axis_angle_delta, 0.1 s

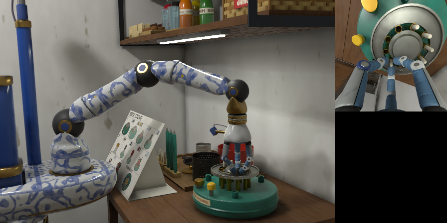R 537 -363 138, 0 0 -100, 100 -4 0, 12, tips 0 -14 146, 12 7 146, -11 7 146. Base. Camera -107 -1376 500, 37 92 -14, 93 -38 -3

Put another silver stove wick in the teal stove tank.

position: 0.0 0.1 1.3; gripper: 1.9; thumb: 0.0 -0.3 0.0; index: 0.3 0.2 0.0; middle: -0.4 0.2 0.0
base: 0.0 0.0 0.0
